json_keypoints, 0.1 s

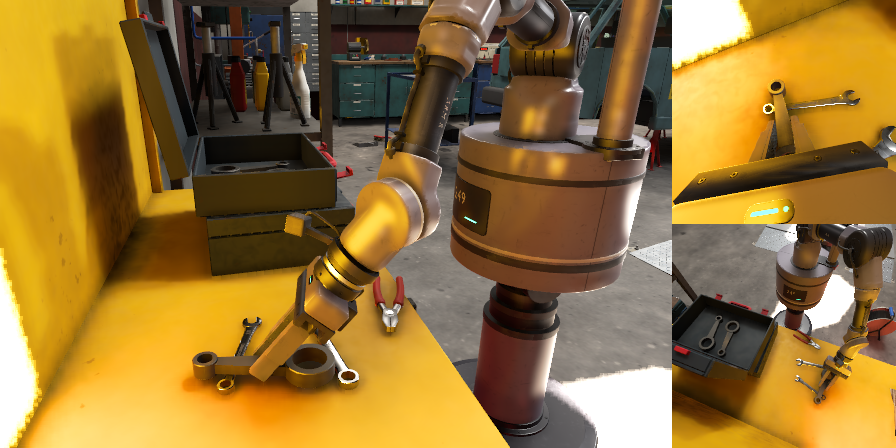R 589 308 26, 62 -11 -78, -18 -98 0, 25. Camera 601 823 410, -19 -91 -36, -98 20 0
{"arm": {"points": [515.0, 320.6, 119.4, 593.4, 329.8, 26.3, 585.5, 285.6, 26.1]}}

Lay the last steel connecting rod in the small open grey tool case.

{"arm": {"points": [514.9, 320.6, 148.3, 591.2, 317.5, 55.2, 587.7, 297.8, 55.1]}}
